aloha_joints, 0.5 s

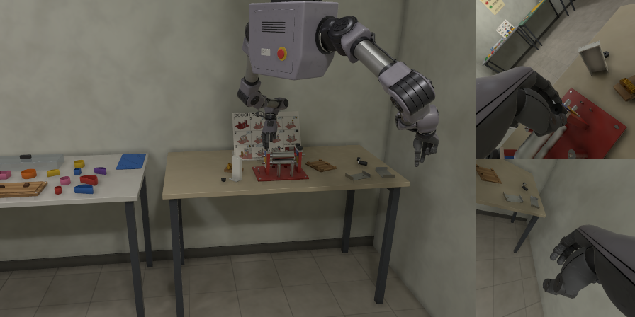R joints -45 62 126 27 -33 25, 321 -386 312, 0 0 -100, 94 34 0, 36, tips 15 21 125, 23 72 126, 5 72 125, -11 40 66, -27 38 59. L joints 9 28 65 47 -109 -150, 302 459 162, 1 -1 -100, 75 66 0, 17, tips 18 -32 123, 22 -64 125, 5 -63 125, -12 -43 55, -28 -40 51. Torso joints 762. Base. Camera -1059 -1083 822, 57 75 -34, 80 -60 0
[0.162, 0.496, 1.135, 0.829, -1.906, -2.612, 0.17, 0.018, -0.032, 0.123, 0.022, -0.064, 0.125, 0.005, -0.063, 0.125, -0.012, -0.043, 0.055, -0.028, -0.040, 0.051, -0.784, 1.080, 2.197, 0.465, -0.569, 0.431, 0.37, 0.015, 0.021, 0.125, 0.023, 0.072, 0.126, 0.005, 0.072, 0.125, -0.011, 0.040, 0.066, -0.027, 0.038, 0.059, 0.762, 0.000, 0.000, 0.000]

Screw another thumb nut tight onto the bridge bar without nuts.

[0.160, 0.498, 1.134, 0.834, -1.906, -2.601, 0.20, 0.018, -0.030, 0.124, 0.022, -0.064, 0.125, 0.005, -0.063, 0.125, -0.012, -0.043, 0.056, -0.027, -0.040, 0.051, -0.784, 1.079, 2.196, 0.467, -0.570, 0.428, 0.37, 0.015, 0.021, 0.125, 0.023, 0.072, 0.126, 0.005, 0.072, 0.125, -0.012, 0.040, 0.066, -0.027, 0.038, 0.059, 0.762, 0.000, 0.000, 0.000]
